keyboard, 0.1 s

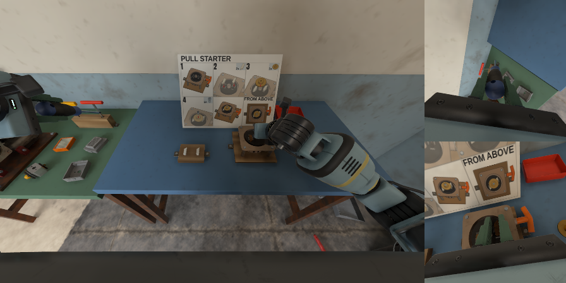R 190 387 385, 1 68 73, 100 0 -1, 16. L -383 216 285, -11 65 75, 12 76 -64, 33. Base. Head 0 50. Camera 472, 0 76 64, 100 0 0

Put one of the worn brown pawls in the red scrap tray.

R> f1 L> x9
